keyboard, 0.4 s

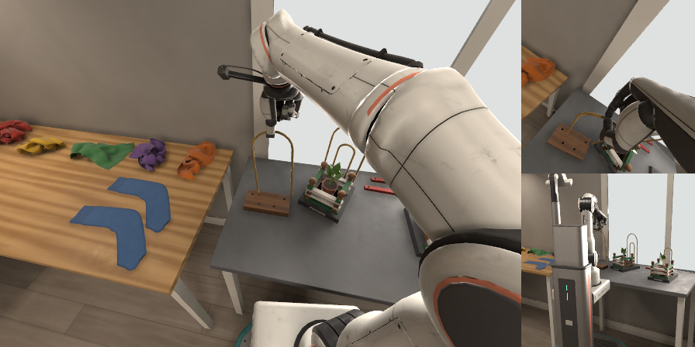R 35 359 541, -1 100 -4, 19 4 98, 0, tips 25 55 154, 27 76 156, 9 64 89, -14 60 80, -31 59 72. Base. Camera 689, 0 70 71, 100 0 0

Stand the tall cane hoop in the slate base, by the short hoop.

> d11 r28 s10
